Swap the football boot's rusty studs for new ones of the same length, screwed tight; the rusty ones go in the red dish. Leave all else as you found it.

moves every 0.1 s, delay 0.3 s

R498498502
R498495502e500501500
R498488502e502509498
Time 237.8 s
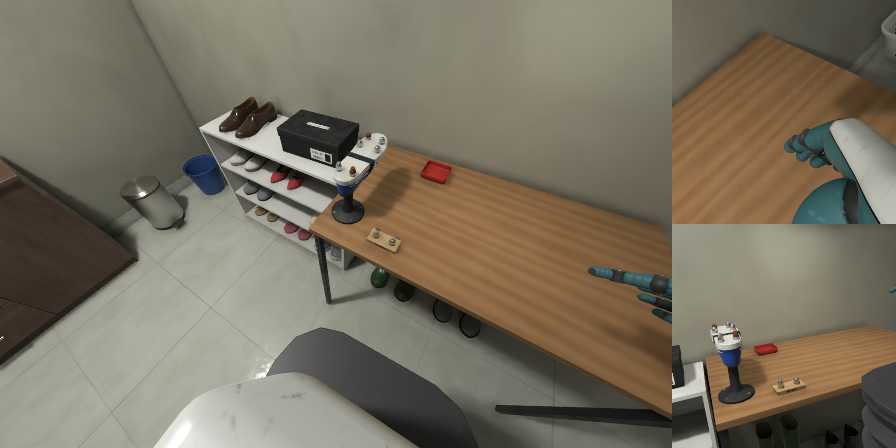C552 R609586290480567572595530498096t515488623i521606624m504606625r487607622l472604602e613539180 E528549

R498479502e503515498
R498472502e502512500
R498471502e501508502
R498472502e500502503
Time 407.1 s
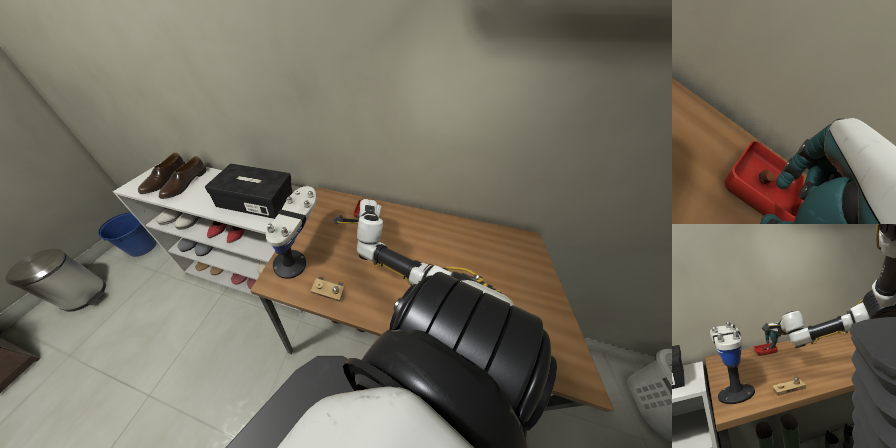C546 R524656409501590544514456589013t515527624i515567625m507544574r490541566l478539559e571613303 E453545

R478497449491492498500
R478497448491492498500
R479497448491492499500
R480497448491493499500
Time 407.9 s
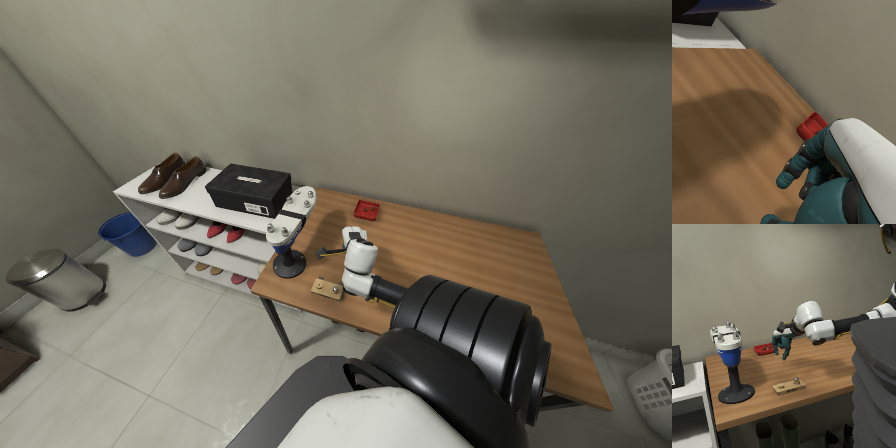C546 R509655370499597524495476597013t515527624i515567625m507544574r490541566l479539560e576616287 E453545

R486501459489493499500
R488505468491494499500
R492510480494496500500
R495512490497498500500
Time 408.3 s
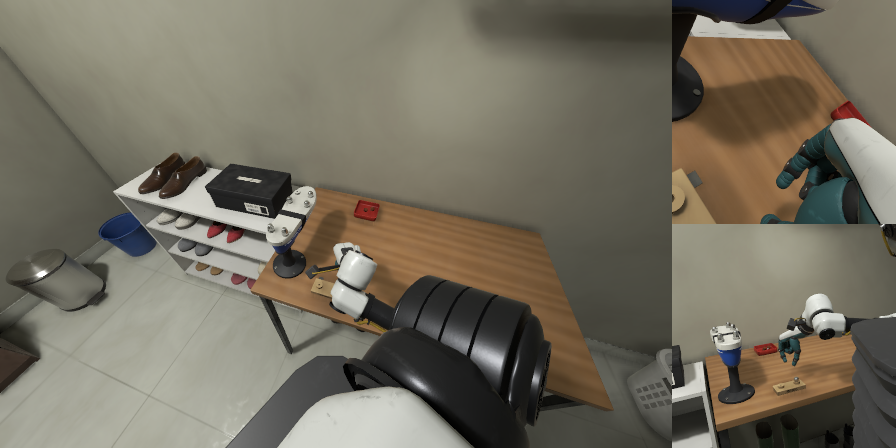C546 R502654350500600509484491598013t515527624i515567625m507544574r490541566l479539560e569624273 E453545

hold
hold
hold
hold
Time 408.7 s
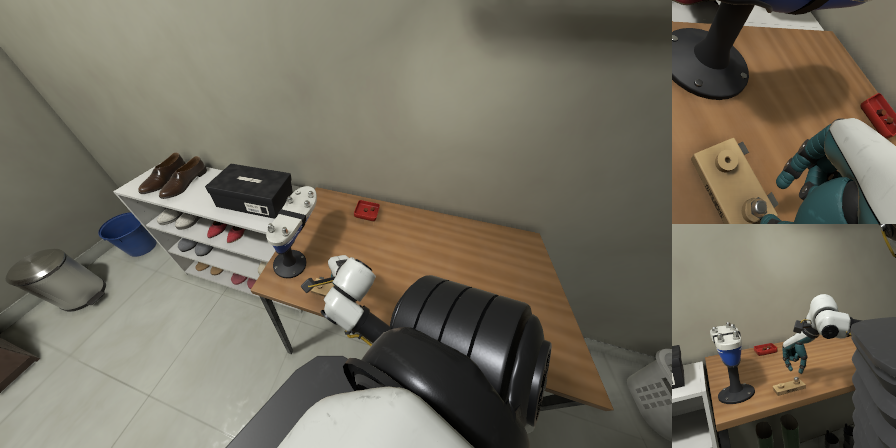C546 R500657340500600500478500598013t515527624i515567625m507544574r490541566l479539560e563628263 E453545

hold
hold
R498500501
hold
R498500500
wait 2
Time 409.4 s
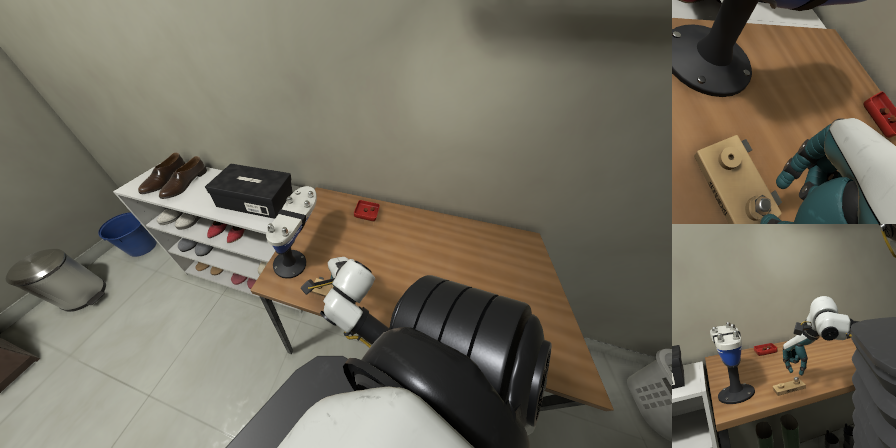C546 R500658340500600500478500598013t515527624i515567625m507544574r490541566l479539560e562628263 E453545

hold
R498506500
R498512500
R499515499
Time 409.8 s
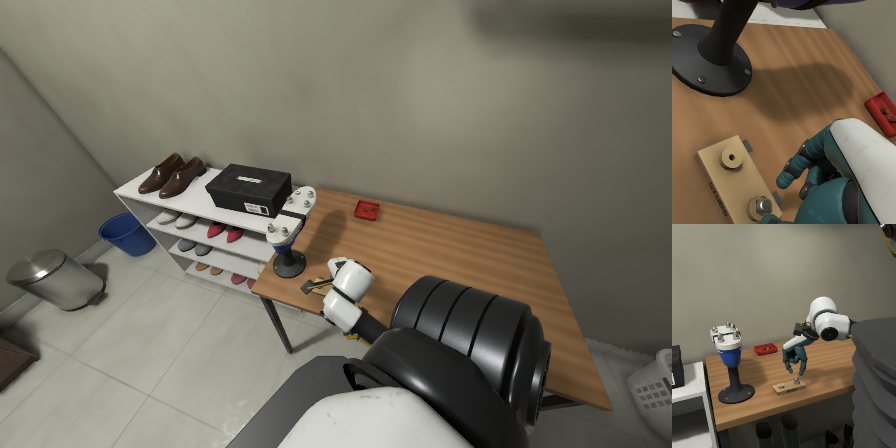C546 R499658340500600500478500598013t515527624i515567625m507544574r490541566l479539560e562628263 E453545

R499512499
R499506499
hold
R499499500
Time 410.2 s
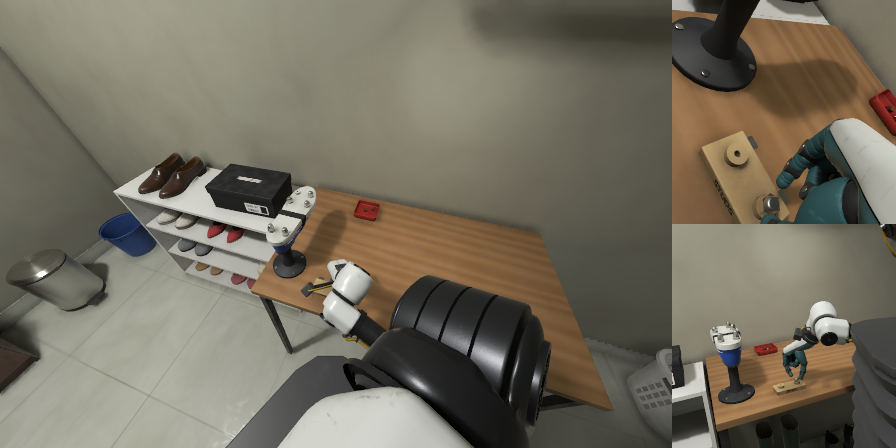C546 R499663340500600500478500598013t515527624i515567625m507544574r490541566l479539560e561628260 E453545

Rt500505500i500496500
Rt500501500i500497500
Rt500505499i500496499m500500499r500500499l500500499
Rt500503500i500497500m499500500r499500500l501500500
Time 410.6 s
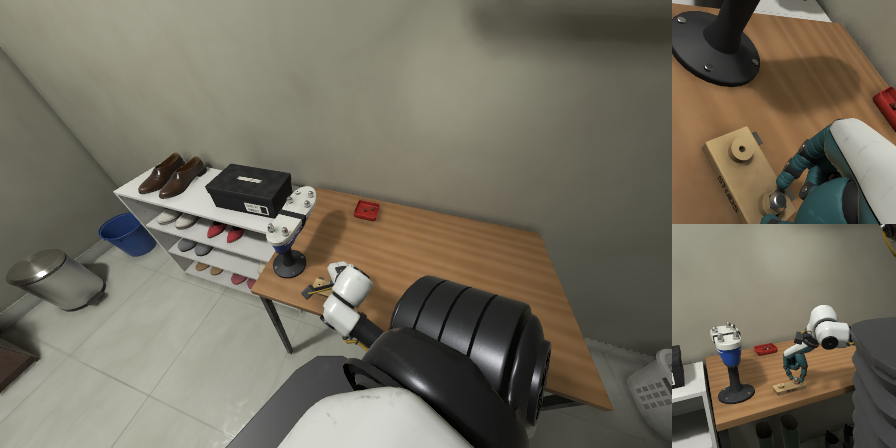C546 R499664340500600500478500598012t515528624i515566625m507544574r490541566l479539560e561628260 E453545

Rl500500501
Rm500500501r500500501l500500501
Rt500498500i500497500
Rt500502499l500500499
Rt501507498i501494498m500500497r500500497l500500498
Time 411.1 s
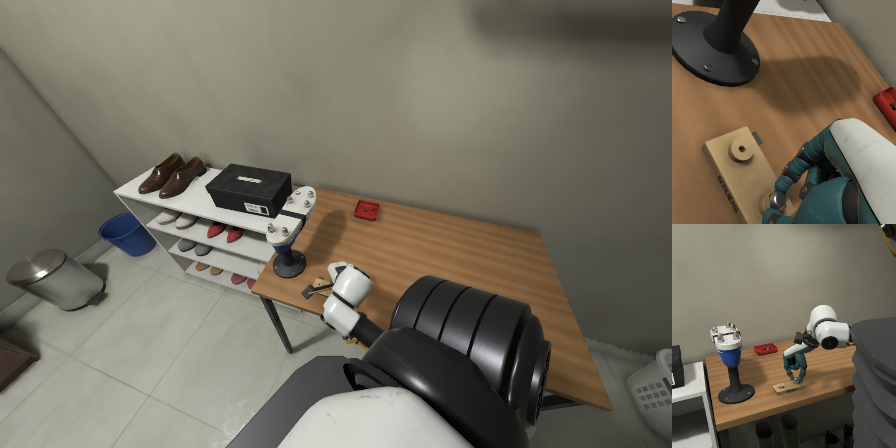C546 R499664340500600500478500598006t515532624i516562625m506544574r490540566l479539560e561628260 E453545

Rt501511497i501491497l501500497
Rm500500497r500500497
Rm500500497r500500497l501501497
Ri502491497m500500497r500500497
Rm500500497r500500497l500500498
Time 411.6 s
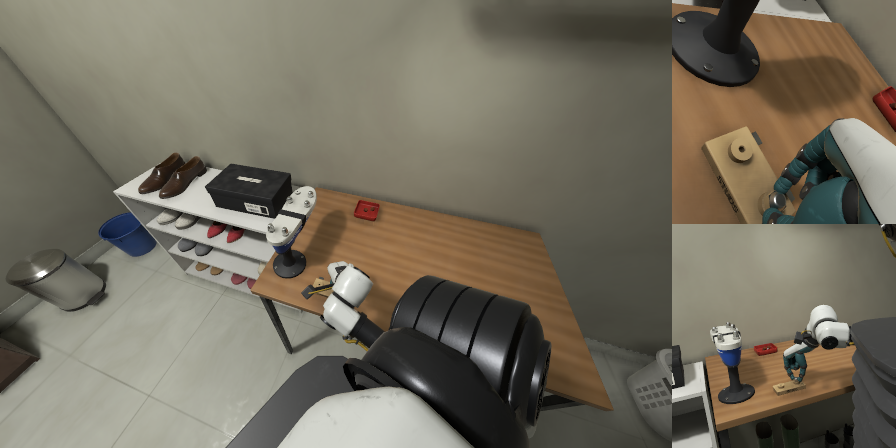C546 R499664340500600500478500598004t515533624i516560625m506544572r490540564l479539558e561628260 E453545

Rm500500497r500500497l500500498
hold
R499495500t501510497m500500497r500501497l500501498
R499488500
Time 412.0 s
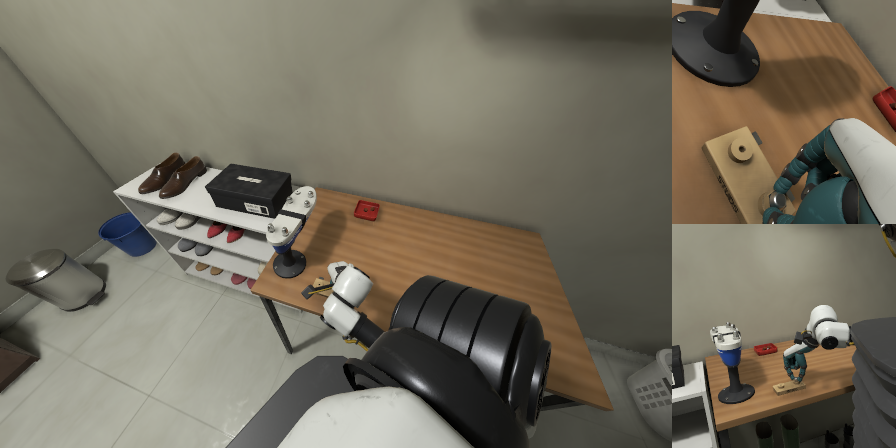C546 R499664340500600500478500598004t515533624i516560625m507544569r490540561l479540555e561628260 E453545

R497479503501499500500m500500497l500501498
R494470508502496499500r499501498
R490463516503492499500
R485457524505487498500m500501498r500501499l500501499
